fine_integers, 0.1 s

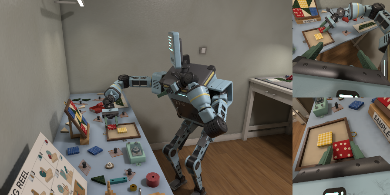R 648 -201 28, 41 73 -54, 87 -49 -1, 56. L 391 18 248, 27 -80 -54, -94 -34 3, 110. Base. Camera 1348 874 637, -65 -69 -31, -73 69 0
64817,-20086,2816,-20734,-12013,-11236,5589,39127,1832,24808,19336,-13322,10304,11000,0,0,0

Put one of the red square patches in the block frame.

64810,-20402,2816,-20735,-12005,-11239,5008,39131,1814,24863,19332,-13317,10306,11000,0,11,0
